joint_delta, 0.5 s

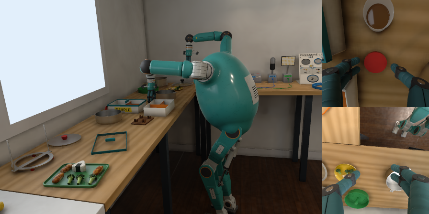R joints 20 127 9 107 -54 83 95, 398 -388 243, 8 3 -100, -34 94 0, 70, tips 0 -44 146, 12 43 147, -12 43 147. L joints 110 39 -89 84 -82 77 -11, 522 35 32, 0 0 -100, 21 -98 0, 69, tips 0 44 146, 12 -43 147, -12 -43 147. Torso joints 437. Base. Camera -521 1713 507, 49 -84 -26, -87 -49 -7

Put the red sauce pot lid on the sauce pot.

R499501501499501500499501t500500500i500500500m500500500 L485493493496486486502496t500496500i500504500m500504500 B500500500
